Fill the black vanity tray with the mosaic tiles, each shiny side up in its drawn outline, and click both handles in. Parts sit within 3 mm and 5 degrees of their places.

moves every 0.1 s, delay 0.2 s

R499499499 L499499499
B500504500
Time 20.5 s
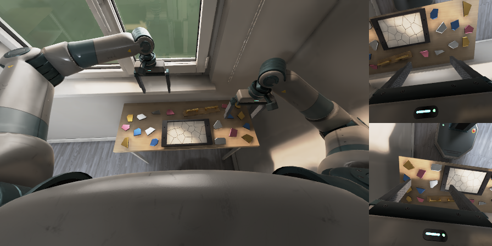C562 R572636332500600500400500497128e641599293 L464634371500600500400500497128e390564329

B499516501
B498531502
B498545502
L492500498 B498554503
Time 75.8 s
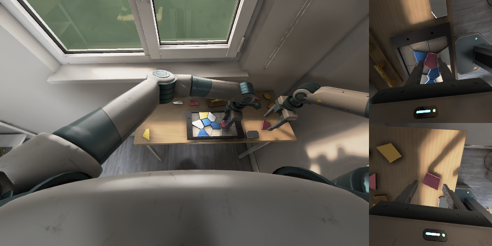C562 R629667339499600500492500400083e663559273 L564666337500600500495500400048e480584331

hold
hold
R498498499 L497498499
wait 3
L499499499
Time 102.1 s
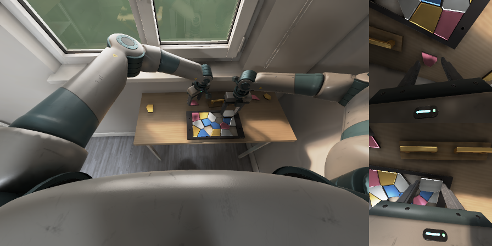C562 R572667356500600501600500502075e639570312 L517670381488598517418500442070e455563342

L499508499
L499504498
R499500499500500500510 L499501498500500500460
L499500499500500500460
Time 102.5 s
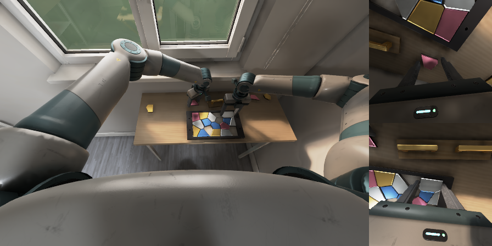C562 R572670356500600501600500502075e638571312 L517674381488598517418500442070e456566342

L499499499500500500460
L499499499500500499490
R499498499 L499498499500500499490
R499492499 L499491499500500500490
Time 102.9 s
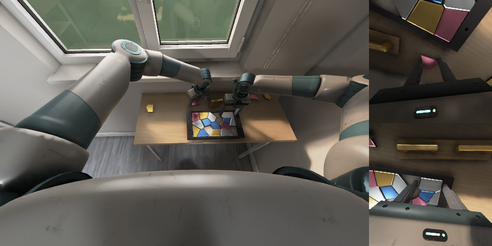C562 R572670356500600500600500502085e638572312 L517674381488598517418500442050e456566342

R499486498 L500482498
R501478499500503500500 L501472495500502500500
R505475500499507500484 L503468489500505500500
R513478505498519500500e505487498 L509473473500515500500
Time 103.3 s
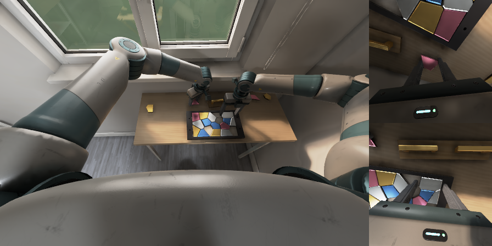C562 R572667355499600501600501502085e639570311 L518670380488598517418500443050e455563342

R520485511497531500500 L516482456500524500500
R530492517497544500500 L524491438500535500500
R536496521496553501500 L529496426500541500500
R539499523496558502500 L532498418499545500500e516488499
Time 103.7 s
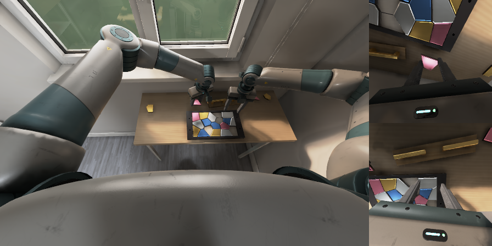C562 R578661359499600498596500472069e642567310 L522663369492598520407500463050e453556343

R539499525497559503500e507501491 L532499416499545500500e524491498
R539499526497559503500 L528501422499542501500e526496496
R539497528498559504500 L525502431499537500500e526501495
R539499528499560504500 L517506450499527500500
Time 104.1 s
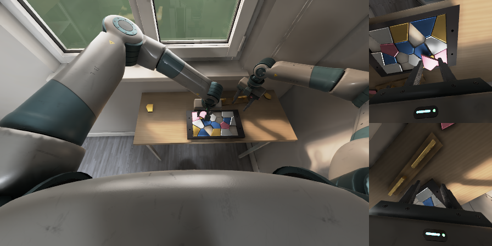C562 R591661367494600496558500418069e644567306 L533662342503598521401500513050e459552343

R540499529500560504500 L510507468499517500500
R540499530500560504500 L505506484
R540498531501560504500 L502505493500504500500
R540498532502560504500 L500503498
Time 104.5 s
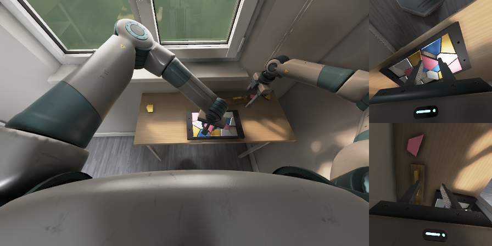C562 R604661377487599501493500400069e647568303 L538665329507598519407500537050e465554342

R540499531503559503500 L499502499
R538502529503554503500
R533505527503547502500e496503504
R524510520503534501500
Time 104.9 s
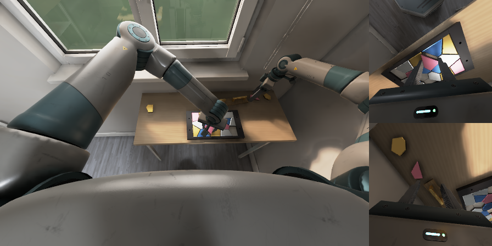C562 R617661388487598512432500427069e647569301 L538666329508598519408500539050e465555341

R515513513502522500500
R507512507
R502511504
R500507502501501500500
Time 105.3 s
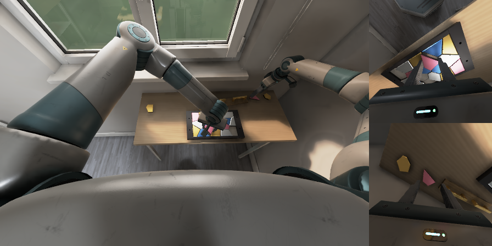C562 R624665393490598517413500451069e646569302 L538666329508598519408500539050e465555341

R499504501
hold
hold
hold
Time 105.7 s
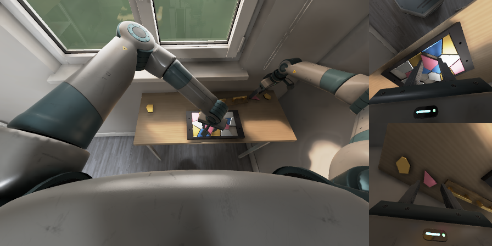C562 R624668395490598518412500453069e645571303 L538666329508598519408500539050e465555341

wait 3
R499504499 L499502499
R498509499500499500500 L498504499500499500500
R498513499 L498507499
R498514499 L499507499e495514500
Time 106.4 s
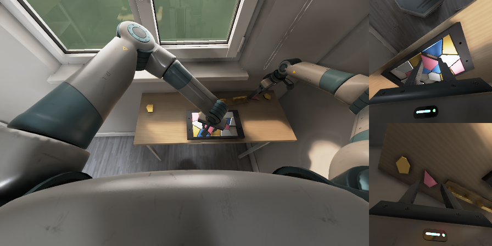C562 R624669395490598518412500453069e645572304 L538666329508598519408500538050e465555341

R499512498 L499506499e493517500
R499508499 Le491519500
hold
R498500499500500500460 L499500499500500499510
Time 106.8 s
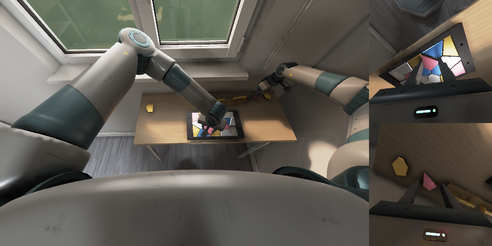C562 R624674395490598518412500452069e644574304 L538669329508598519407500538050e463560341

R499498499500500500460
R499498498500500500460
R499498499500500500490
R499497499500500499490
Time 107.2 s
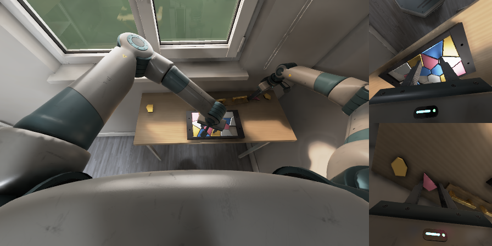C562 R624674395490598518412500452050e643574305 L538669329508598519407501538060e462562341

R499490498500500499490 L499496499
R498480497 L498492499
R497467494500497500500 L495488501500498500500
R494460492500493500500 L489486503500495501521
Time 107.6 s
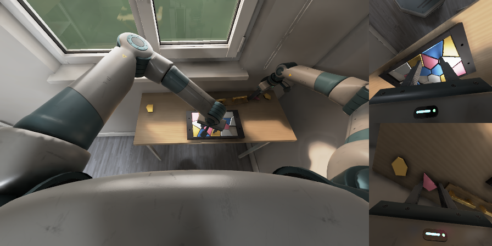C562 R624672394491598518412500452050e644573304 L538668329508598519407501538060e462561341

R485464486500481500500 L474488509498486501500
R475472482500468501500 L458492516495477502500
R465484477499455500500 L441496523493467501500
R459492474499447500500 L431499527492461501500
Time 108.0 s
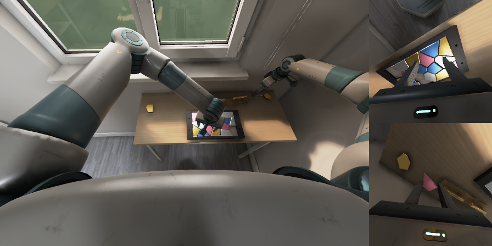C562 R621661392489598517419501442050e647569302 L533665331506598518404500529081e459559342

R456497472499442500500e494499508 L425500529491458500500
R455498470500440501500 L423500529491457499500
R456498470500440501500 L424499529491456498500
R457498470500440501500 L424499529491456497500e422501486
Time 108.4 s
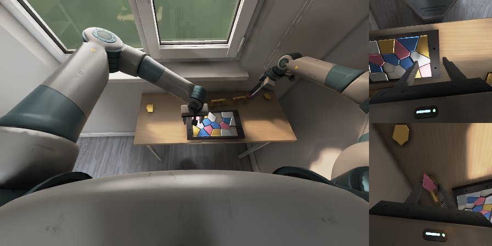C562 R609659383481598507466500406050e648568301 L511664340499600510401500486081e440559343

R458499471500440500500 L425499530492456496500e425500482
R458499473500439500500 L426499531493457494500e426501477
R458499474500439500500 L426499531494457493500e427503472
R459498475499440500500 L426499532494456493500e430504468
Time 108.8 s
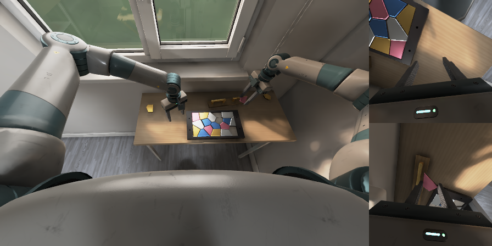C562 R593659373482598492542500409050e644568306 L484664351502600498424500435081e407559337

R459498476499440500500 L426499532495456492500e436504466
R460498477499440500500 L428499532496457492500
R460499477500439500500 L433501530498460492500
R460499479500440500500 L442502527499465493500
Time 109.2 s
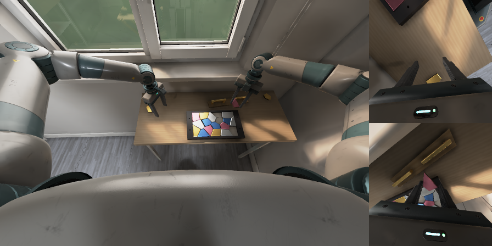C562 R580659365491598481590500457050e637569314 L460664362512599495465500406081e385560326

R461499480500440500500 L458504519500475495500
R462499482500441500500e469499526 L474505511500484497500
R465502484499445500500 L488505505
R469507487499452500500 L495504502
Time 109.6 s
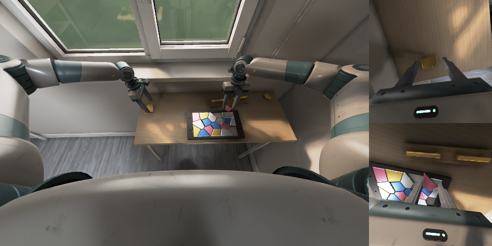C562 R567659359505598481597500525050e629570322 L444666369520598499498500400081e374563318

R477511492499466501500 L499503500
R485514497500479501500 L500502499
R493514500500490501500
R498512502
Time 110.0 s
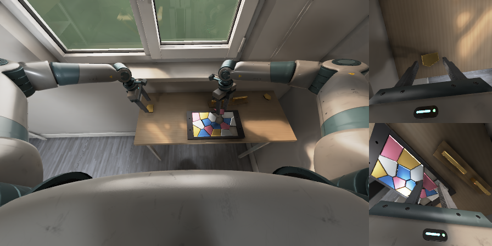C562 R559662356513598484576500565050e621571327 L443667370521598500501500400081e374563317

R500508503
R500505503501499500500
hold
hold
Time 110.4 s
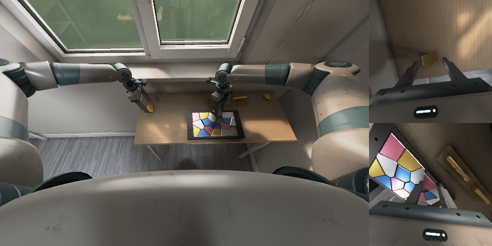C562 R558666357514598484573501568050e619573328 L443667370521598500501500400081e373563317

hold
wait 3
R502499499 L501499499
hold
hold
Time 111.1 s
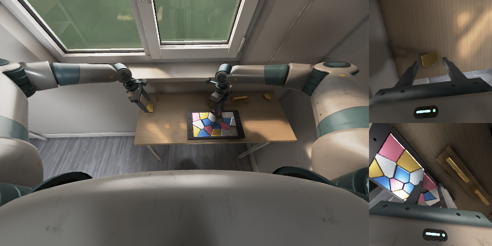C562 R558666357514598485573500568050e619573328 L443667370521598500500500400081e373563317

L501499499
hold
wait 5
R500502499 L501504499500499500500
R501504499 L501509499
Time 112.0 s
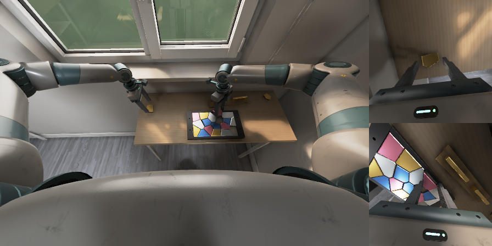C562 R558666357514598485573500568050e619573328 L443668370521598500500500400081e374563317

R501507499 L501514499
R500507499 L500515499
R500506499 L500512499
R500504499 L500508499
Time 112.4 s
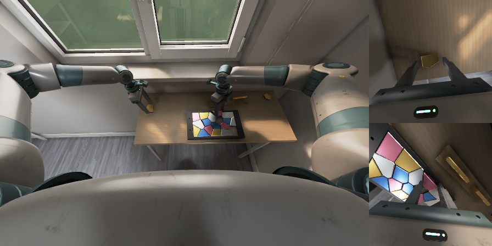C562 R558668357514598485573500568050e619574328 L443671370521598500501500400081e374565317

hold
R500500499500500500510 L501501499500500500460
L501500499500500500460
L501499499500500500460
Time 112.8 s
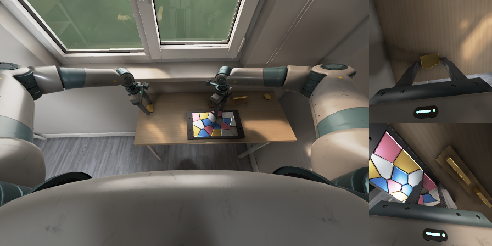C562 R558669357514598485573500568058e619575328 L443674370521598500501500400081e375567318

L500499499500500500490
R501498499 L500498499500500500490
R501494499 L500491499500500500490
R501488499500501500500 L501483499
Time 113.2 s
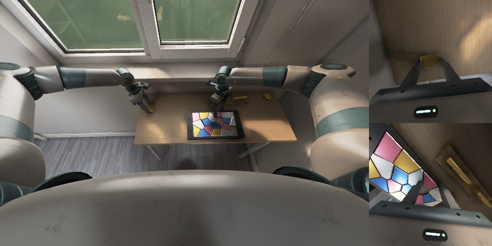C562 R558669357514598485573500568060e619575328 L443674370521598500501500400062e375567318

R502481500500503500500 L504473498
R506477501500508500503 L510468495e499481503
R516480505501519501500 L526472490
R527486509502531501500e522491487 L543481484
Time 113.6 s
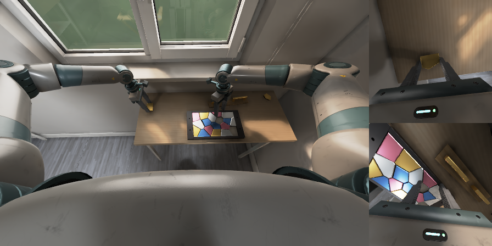C562 R559664357513598485575500566062e620572327 L445667370521598500501500400062e374563317

R539493514502544501500 L562490479
R545497518503552501500 L574496476500501500500
R549499520503557501500 L581498474
R550500520504559500500 L583499472e552508530
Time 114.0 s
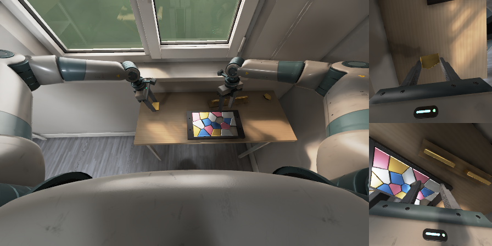C562 R569661362505598483596500528063e629570322 L462662364520598500501500400062e382561324

R551499521504559499500 L583499472e558507530
R551499522504559499500 L582499471500501499500
R551499522503559498500 L582499472
R551499522503560498500 L582499472
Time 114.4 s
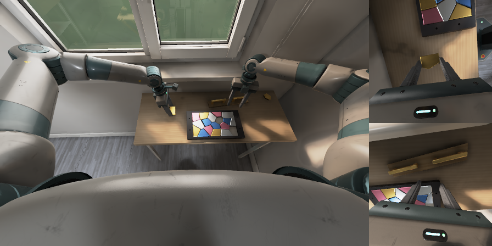C562 R586661369495599487592500462063e639569313 L489662356520598500501500400062e399563334

R552498522503560497500e513497486 L582499472
R553499522502560497500e511497487 L581499472
R553498522502559496500e507497492 L581498472501501499500
R553499521501559496500e504500495 L581498472
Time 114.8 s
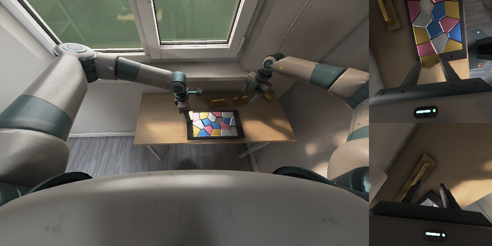C562 R601661376491599494554500416063e643569307 L513662348520598499500499400062e416567339

R552498521501559496500e501499500 L581498472
R553499521500559496500 L581499472500501500500
R553498521499559496500 L582499472
R561498523497562499500 L581500474
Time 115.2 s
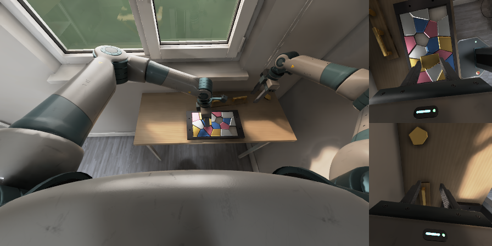C562 R619661384495600503482502402063e646568304 L543662338521598499499500400062e448571342

R554501521496561500500 L576501476
R552500519497560498500 L565502477501501499500
R545500516497555498500 L545503482
R539503513497548498500 L527505488
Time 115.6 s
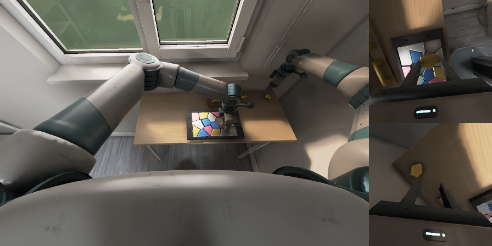C562 R639662392498600502423500437063e641569308 L568663330520598499498499400062e472574336

R528508510498534498500 L511506494
R517512506499521499500 L504506498
R507513502500510499500
R502511500 L500501499
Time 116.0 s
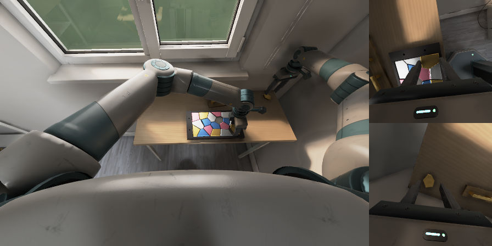C562 R650664396499600499403499477063e634572316 L576665327521598499498500400062e480576333

R500506498
R499503498
hold
hold
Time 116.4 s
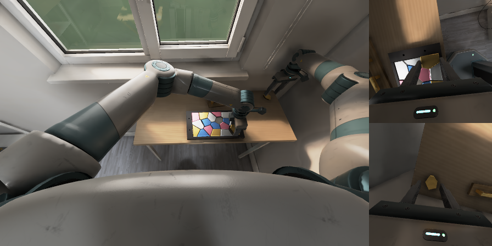C562 R651668396500600500402500481063e632574317 L576666327521598499498500400062e480577333

R498498499
hold
L499499499
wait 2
R498498498
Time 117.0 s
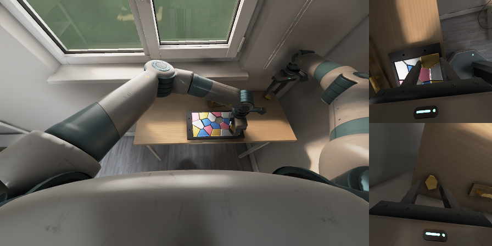C562 R651668397500600500402500480063e632574317 L576666327521598499497500400062e480577333

R497497497 L498499499
R497497497
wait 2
R498498498
hold
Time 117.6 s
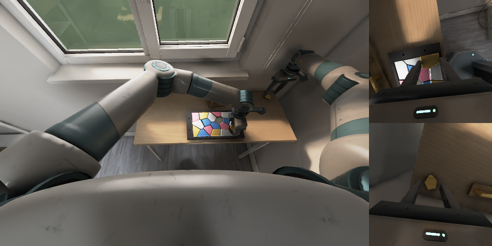C562 R651668396500600500402500480063e632574316 L575666327521598499498500400062e479577333

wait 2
R499503498 L498501499500499500500
R499508498500499500500 L498504499
R498513498 L498507499
R498515498 L499508499
R498512498 L499506499
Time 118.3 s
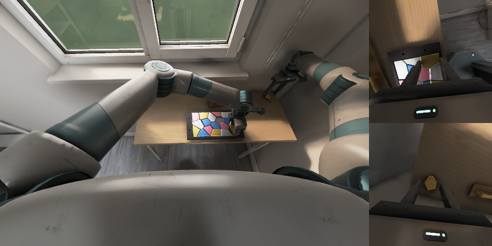C562 R651670396500600500402500480063e631575317 L575667328521598499498500400062e479578333

R499507498
L499501499
R498500498500500499460 L499500499500499500510
R498498498500500499460
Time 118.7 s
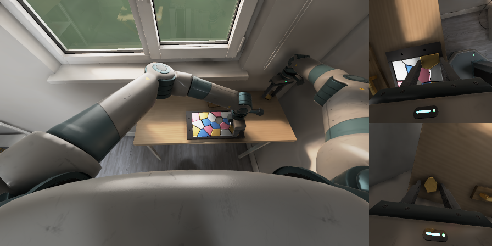C562 R651674396500600499402500480063e629578318 L575669327521598499498500400062e480579332

R498498498500500500460
R499498498500500500490
R499497498500500500490 L499497499
R499489498500500500490 L499490499
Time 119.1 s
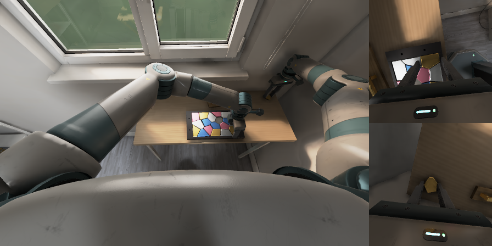C562 R651674396500600499402500480044e629578318 L575669328521598499499500400072e480579332

R498479497 L499481499
R495467496501498500500 L495470499e498480507
R489460493500495500500 L489465499
R476463486500486500500 L473470500501500501500
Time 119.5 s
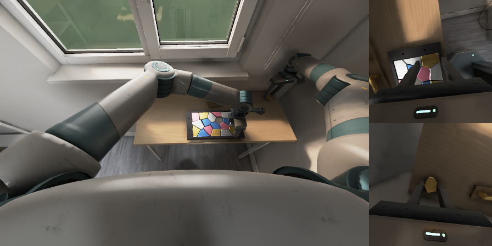C562 R650669396500600500402500479044e632575316 L575664327521598499499500400072e479576333

R460471478500476500500 L455480501500500502500
R444483469500467500500 L438490502500500503500
R433491464500460501500 L426495503500500504500
R428496461499457501500e514492485 L420498502500501505500
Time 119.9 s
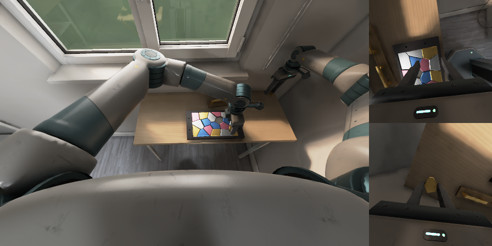C562 R640659391501600500409501458044e642568308 L563657328519598500499501400072e468569339

R426498460499455501500e509494490 L417499502499501505500
R425499460499455501500 L416500502499500505500
R425500459499454501500 L416500502499500505500
R425499459499454501500 L416500502500500505500e433486500
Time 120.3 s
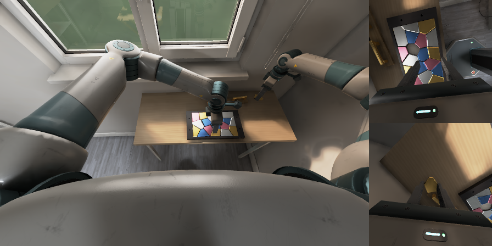C562 R620658380501600501436502424044e647566303 L541656329515599500499501400072e453566342

R425499459499455501500 L417500502500500505500
R425499460499455501500 L417500502500500505500
R426500460499455500500 L417500502499500505500
R425500460499455500500e479506524 L417500502499500505500e432486485
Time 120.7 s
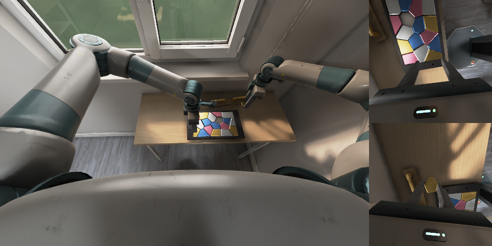C562 R595659367501600501482501402044e647566303 L514656330511599501499501400072e430562342

R427500460499455500500e475506528 L417500501499500505500e433486480
R432502464499459501500e473507528 L417499502500500505500e434485476
R441506468499464501500e472510526 L418499502500500505500e435487473
R457511476500474501500 L424499501500500504500e442486471
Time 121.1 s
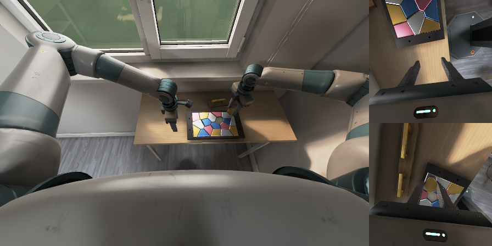C562 R572659354501600501533500406044e642568310 L487656331506600500499500400072e407558337

R473514485500484500500 L434500501500500504500
R487514492500492500500 L452499500
R495512496 L471499500
R499508498 L486499500
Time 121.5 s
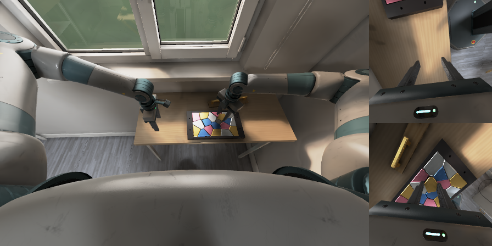C562 R558662347501600500559500419044e635571317 L463656332502600500499500400072e387553328

R500505499
L499499499500500501500
hold
hold
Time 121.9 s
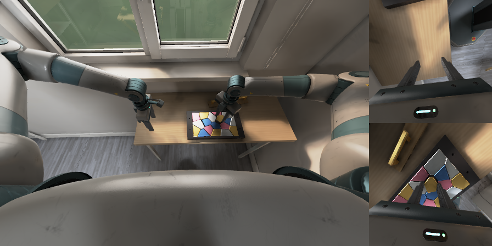C562 R557666346500600500560500420044e633573317 L457656332500600500499500400072e381552324

hold
hold
R500499500
R501500500 L500500499
R502500500
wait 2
